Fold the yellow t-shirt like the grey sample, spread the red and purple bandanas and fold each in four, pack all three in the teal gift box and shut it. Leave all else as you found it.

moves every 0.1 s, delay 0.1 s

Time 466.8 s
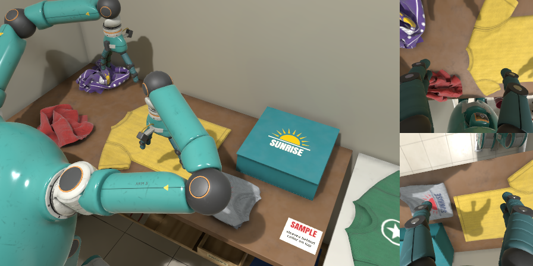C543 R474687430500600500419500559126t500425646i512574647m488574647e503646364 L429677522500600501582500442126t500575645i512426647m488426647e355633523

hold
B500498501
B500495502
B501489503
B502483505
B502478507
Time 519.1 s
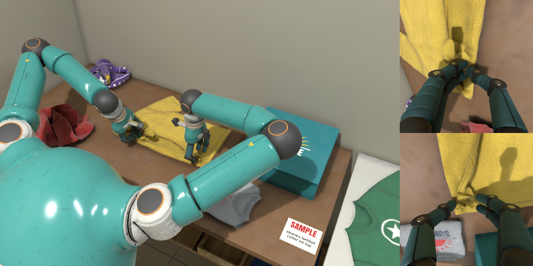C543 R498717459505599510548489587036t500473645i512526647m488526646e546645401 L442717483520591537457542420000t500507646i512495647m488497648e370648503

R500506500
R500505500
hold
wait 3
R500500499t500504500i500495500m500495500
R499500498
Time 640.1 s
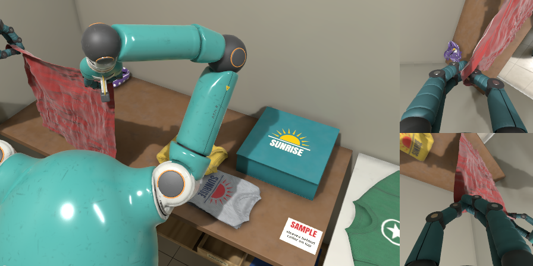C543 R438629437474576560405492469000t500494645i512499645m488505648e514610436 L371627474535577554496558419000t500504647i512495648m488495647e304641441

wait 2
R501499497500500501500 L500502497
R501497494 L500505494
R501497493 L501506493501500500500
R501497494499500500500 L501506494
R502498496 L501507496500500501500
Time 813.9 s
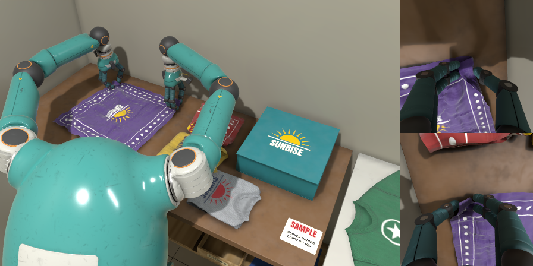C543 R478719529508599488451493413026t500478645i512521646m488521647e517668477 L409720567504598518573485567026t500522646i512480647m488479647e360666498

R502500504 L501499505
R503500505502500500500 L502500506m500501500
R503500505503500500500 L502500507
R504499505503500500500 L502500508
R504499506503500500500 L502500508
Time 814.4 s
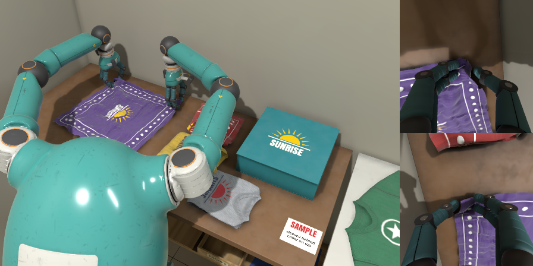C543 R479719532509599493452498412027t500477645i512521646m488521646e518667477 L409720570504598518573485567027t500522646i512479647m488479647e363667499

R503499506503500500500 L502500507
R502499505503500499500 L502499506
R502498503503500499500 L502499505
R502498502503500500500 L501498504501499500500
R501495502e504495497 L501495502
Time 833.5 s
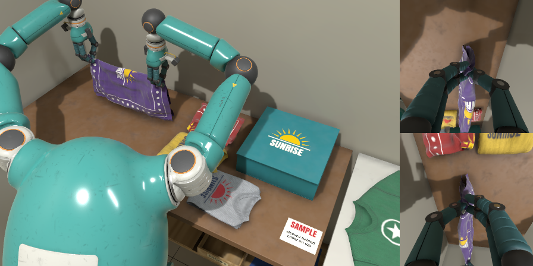C543 R465679508499599513453511413000t500492646i512505647m488504647e528643467 L396679546505599509548490587000t500510646i512498646m488498647e345647489

R495515492500500499500 L496514492
R495515491e501501500 L496515492501500500500
R495515491501500499500 L494515491501500499500
R495514490501500499500 L494515489
R494515488 L493515488501500499500
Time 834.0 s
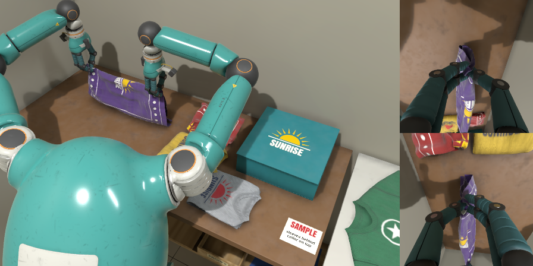C543 R463687504501599514453513413000t500492646i512505647m488504647e529644467 L394687542506599511547487587000t500510646i512498646m488498647e337650486

R493516486501501499500 L492516487
R492517485 L492516485
R491516484501500499500 L491516483501500499500
R491516484 L491516483
R491516484501500499500 L491516484501500499500
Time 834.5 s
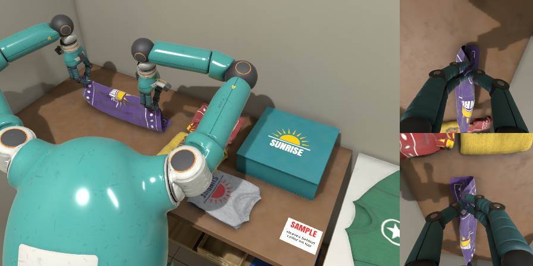C543 R459696497503599516453515413000t500492646i512505647m488504647e528647468 L390696534507599513547485587000t500510646i512498646m488498647e328653481

R491516484 L491516484
R491515485501500499500 L491515484501500500500
R492515486501500498500 L492515485501500499500
R493515486 L492515486501500499500
R492515486500500498500e490501505 L492516486501500499500
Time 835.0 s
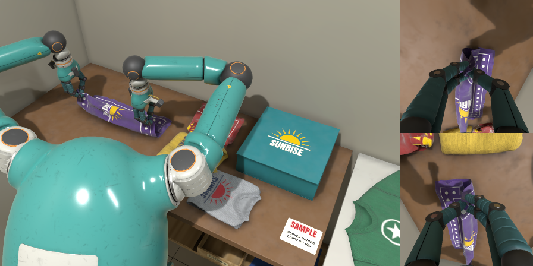C543 R454705488506598518453518414000t500492646i512505647m488504647e525650471 L385704526509598516547482586000t500510646i512498646m488498647e319655473

R492515486 L493515486501500499500
R492515486501500498500 L492514487501500499500
R493514487 L493514487501500500500
R494512488501501498500 L493513487501500500500
R494511488 L493511488501500499500
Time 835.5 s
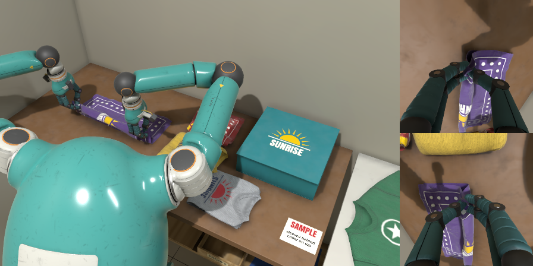C543 R450713480509598519454521414000t500492646i512505647m488504647e519651474 L381713518510598518547479586000t500510646i512498646m488498647e313656466

R494509489501500499500 L494509490501500499500
R495508490 L495507490501500499500
R496506492 L495506491
R495505492501500499500 L496505492501500500500
R495504492 L496505493
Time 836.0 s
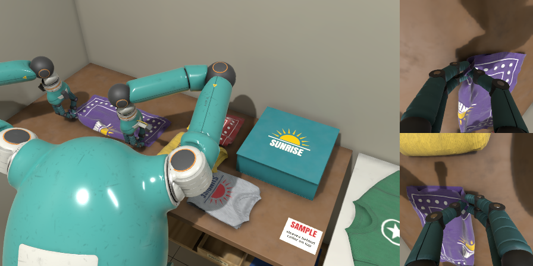C543 R447717475511597520453523414000t500492646i512505647m488504647e514653476 L378717513511597520546477586000t500510646i512498646m488498647e309656459

R496503493 L496504493
R497503494 L496503494500500499500
R498502495 L497502495
R499501497501500500500 L498501496
hold
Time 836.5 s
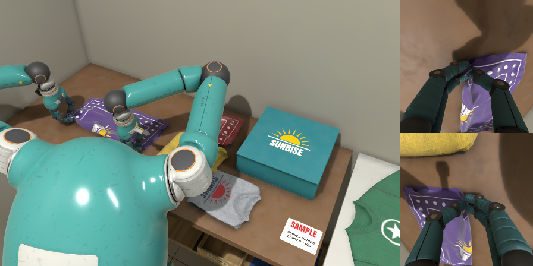C543 R445719471511597521454524415000t500492646i512505647m488504647e510653477 L376719509512597521546476585000t500510646i512498646m488498647e307655455

hold
hold
R499500499499500500500t500512494i500493496m500491495 L500500500500500501500t500489495i500507497m500508496
R499500498498500501500t500497498i500507499m500506499 L499500499t500503499i500492500m500492500
R498500498498500501500t500480499i500523500m500522499 L499500498499500501500t500519500i500478500m500475500
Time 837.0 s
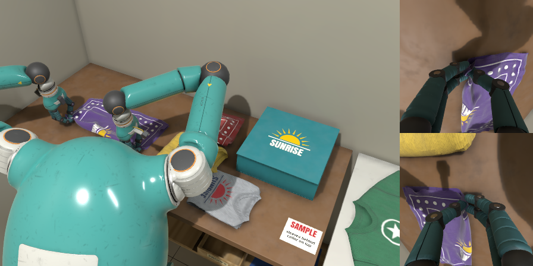C543 R445719471511597521454524415000t500492646i512505646m488505647e509653477 L376719508511597521547476585000t500510646i512497646m488498647e306655455

R499500498498500501500t500474500i500527501m500526500 L499500498498500501500t500524500i500471500m500476500
R499500498m500523500 L499500498t500520500i500476500m500477500
R499500498498500501500i500511500 L498499498499500501500
R498499497 L498499497499500502500
R498499497498500501500m500502500 L499499497498500501500t500501500i500498500
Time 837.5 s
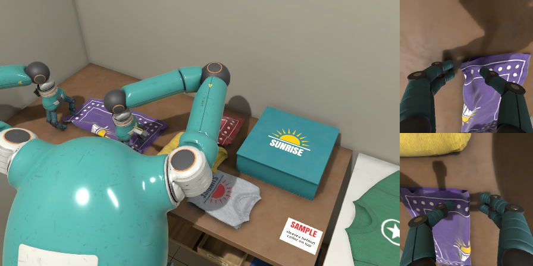C543 R444719469510598518453520414048t500467646i512532647m488532646e510654477 L375719507510598519547479586048t500534645i512468646m488469647e307655455

R498499497498500501500 L499500497498500501500
R499500497497500501500 L498499497498500502500
R498499497497500501500 L498499497497500502500
R498499497497500502500 L498499497497500501500
R498499496497500502500 L499499496497500501500
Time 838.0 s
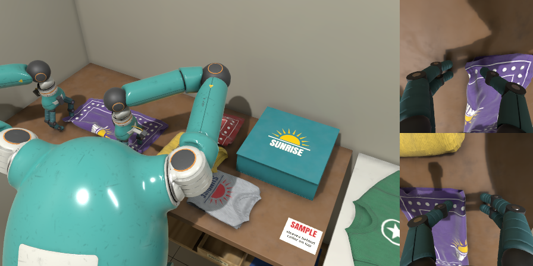C543 R443719467508599513453515413050t500466646i512533647m488533646e510655477 L374719505507599514547484587050t500534645i512467646m488467647e307655456

R498498496497500501500 L498498496497500502500
R498498496497500501500 L498498496497500502500
R497498495497500502500 L497498495497500502500
R497498494497500502500 L497498494497500502500
R496497493497500502500 L496497493497500502500
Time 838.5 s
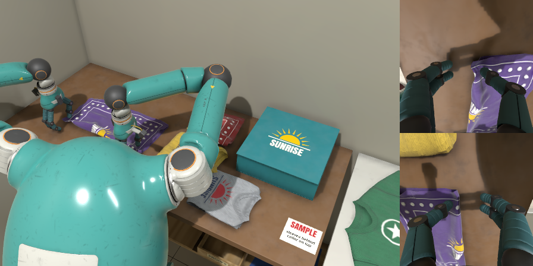C543 R441718465504600507452509412050t500466646i512533647m488533646e511656477 L372718503504600508548491587050t500534645i512467646m488467647e307655457

R496497493497500502500e499496499 L496497493496500502500
R497496494496501502500e501498499 L497496494496500502500
R498494497496502502500e502500499 L498494496497502502500
R499492500497503502500 L500492498497504502500
R498488502497505502500 L503488500496505501500
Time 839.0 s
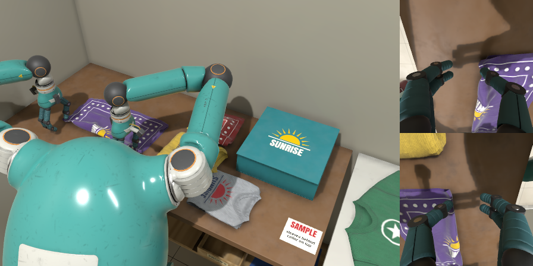C543 R440715462501600501451501413050t500466646i512533647m488533646e512655477 L371715499500600502550498587050t500534645i512467646m488467647e308655457

R497484504497507502500 L505484501496506501500e506497509
R497480506497507501500 L506481501497507502500e508496511
R498479506497507501500 L507480501497507502500e509496512
R499487504498504501500 L505487501
hold
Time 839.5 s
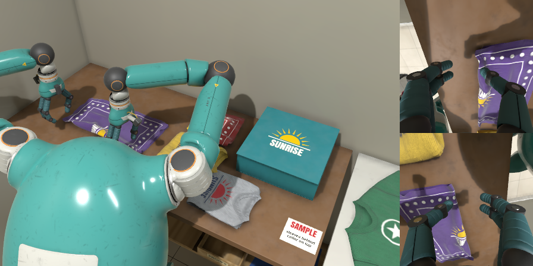C543 R438706464498600496440495420050t500466646i512533647m488533646e513652476 L374706500497600496559505580050t500534645i512467646m488467647e311653462

L500499500
hold
R500500500500501500500 L501500501500501500500
R499500502500503500500 L504500505500504500500
R497499504500506499500 L507499508500506500500
R496498505501508499500 L510498511499508500500
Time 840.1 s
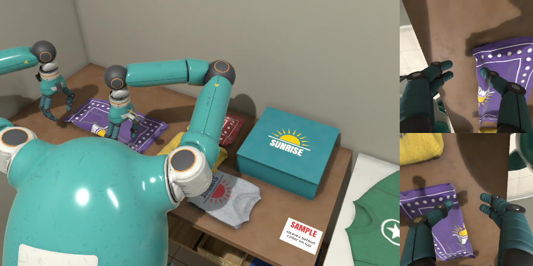C543 R438705465497600495438495422050t500466646i512533647m488533646e513651476 L375705501497600496562505578050t500534645i512467646m488467647e312653464

R496498505501509500500 L511498512499509500500
R495498505500510500500 L513498512499510499500
R494498505500510499500 L514498513499511499500
R494498506501511499500 L515498514500512500500
R494499507501512499500 L516498514500512500500
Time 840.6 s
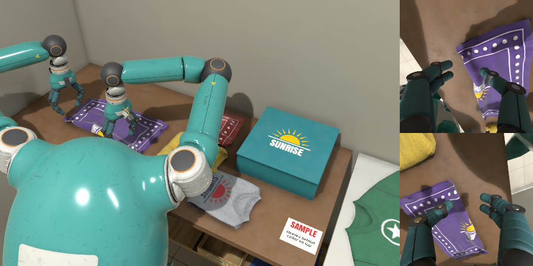C543 R435704468498600496425496434050t500466646i512533647m488533646e511650476 L382704508497600494576506565050t500534645i512467646m488467647e318654472

R493499508501513499500 L517498513499513499500
R492499509501513499500 L518499513499514499500
R492499509501514499500e492494500 L519499513499514499500
R492500509501515499500e491494500 L520499512499515499500
R491500510501515500500e490495500 L520500511499516499500
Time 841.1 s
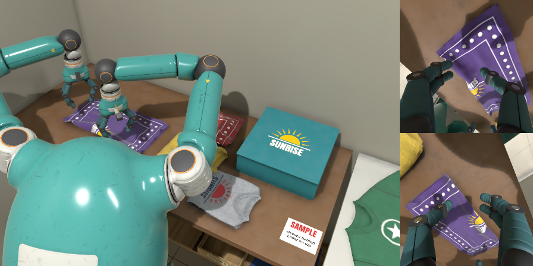C543 R431704473500600498410499456050t500466646i512533647m488533646e506647476 L392703515497600493590506543050t500534645i512467646m488467647e328656482

R490500511501515500500e490495500 L519501510499516500500
R489500512502516499500 L520500509499516500500
R489500512502516500500 L522500508499516499500
R488502513502516500500 L524502506500516499500
R487503515502517500500 L525503505500516499500e521500510
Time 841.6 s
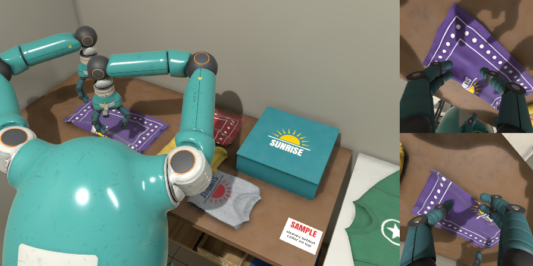C543 R426704479500600501401500484050t500466646i512533647m488533646e500645476 L403704520495600492599506513050t500534645i512467646m488467647e339657489

R485504515502517500500 L526503504499516499500
R486504515502516500500 L526504503499516499500
R486505515502516501500 L525506501500516499500
R487506515502516501500 L524506500500515498500
R488507513502515500500 L521507500500514498500
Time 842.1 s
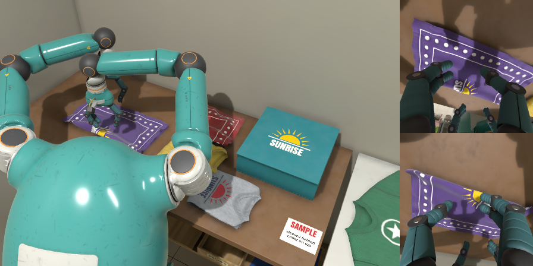C543 R418706487501600504401500516050t500466646i512533647m488533646e492645477 L417706522494600493598504483050t500534645i512467646m488467647e352658495

R490507510502514500500 L518507500500514499500
R492507508502514500500 L514507500500514499500
R494506506502513500500e491499499 L511507499499512499500
R495507504502509501500e493498499 L508507499500509500500
R496508503501506501500 L505507499501506500500
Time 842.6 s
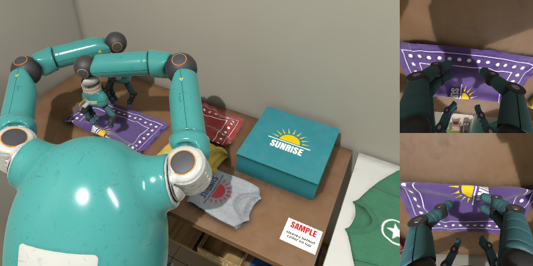C543 R413710492502600506409500541050t500466646i512533647m488533646e485646477 L426710522494600493591502459050t500534645i512467646m488467647e359661497

R498508502500504501500 L504508499501504500500
R498509502500503501500 L503509499500503500500
R499509501501503501500 L502509499500503500500
R499508500 L501508499500503500500
R500505500500501500500 L501505500
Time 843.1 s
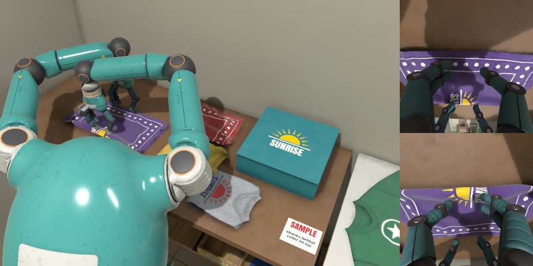C543 R412715493501600508412497548050t500466646i512533647m488533646e484648477 L427715521493600495588503452050t500534645i512467646m488467647e361663498

R500502500
L500500500
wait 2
R500501500 L500502500
R499504500 L499504501
R499506500500500501500 L499505501
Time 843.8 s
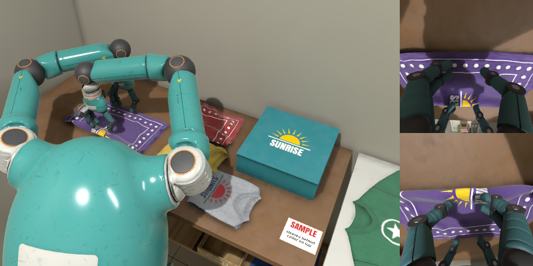C543 R412716493501600507412498548050t500466646i512533647m488533646e484649478 L427716521494600495587503451050t500534645i512467646m488467647e361664498

R499506501 L499506501
R499506501 L500507500
R499507500 L500507500
R499506500 L499506500
R499505500 L499505500
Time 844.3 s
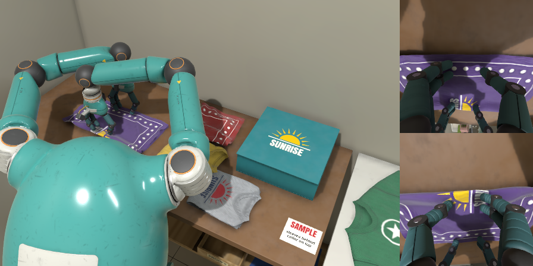C543 R411719493500600507412497548050t500466646i512533647m488533646e484651478 L427719522493600495587503451050t500534645i512467646m488467647e361666498

R500502500501500500500
hold
R500500500
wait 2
R500501500 L500501500
R500502500 L500503500
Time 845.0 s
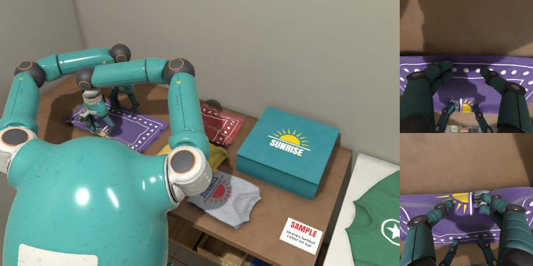C543 R411721493500600508412496548050t500466646i512533647m488533646e484651478 L427720522493600495587503451050t500534645i512467646m488467647e360667498

R500503501 L500504500
R500504501 L500504500
L500504500
hold
hold
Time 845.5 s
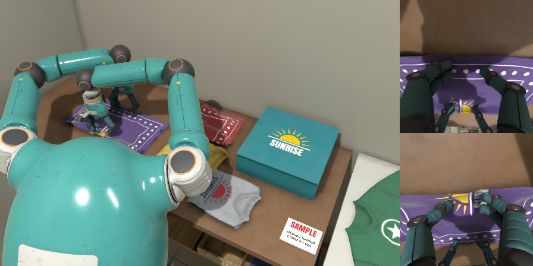C543 R411721494501600508412497548050t500466645i512533647m488533646e483652478 L427721521494600495587503451050t500534645i512466646m488467647e360667498

hold
Ri500501500 Lt500501501i500501501
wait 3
R500503501499500500500 Li500501500
R500503501499500499500
hold
L499503500
Li500501500
